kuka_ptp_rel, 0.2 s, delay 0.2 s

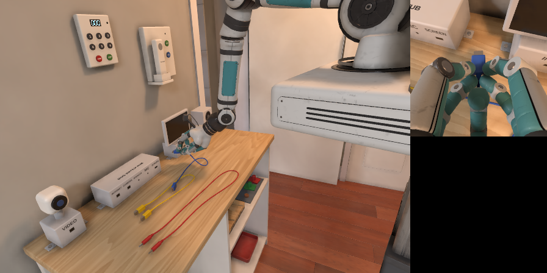R joints 9 69 100 -49 -43 156, 675 31 74, 65 42 -64, -14 -76 -64, 18, tips 0 -21 148, 21 -6 146, 7 5 145, 13 -17 94, -7 -5 144. Torso joints 868. Base. Camera -38 570 512, 67 -63 -39, -71 -70 -9

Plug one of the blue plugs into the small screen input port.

PTP_REL {A1 2.36, A2 1.66, A3 -1.74, A4 3.44, A5 -0.19, A6 0.22}
GRIP(18.2)
